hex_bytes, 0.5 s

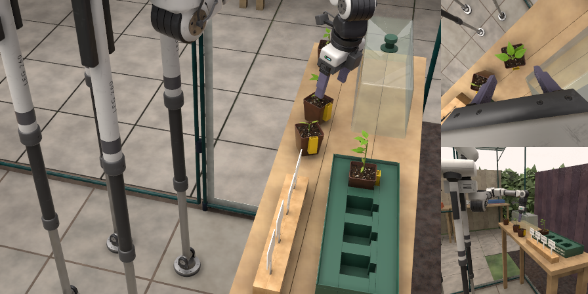R 261 836 1260, -12 99 12, 69 -1 73, 80. Base. Camera 958, 0 63 78, 100 0 0

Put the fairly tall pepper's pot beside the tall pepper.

81A82988A7E280E83446C800800800
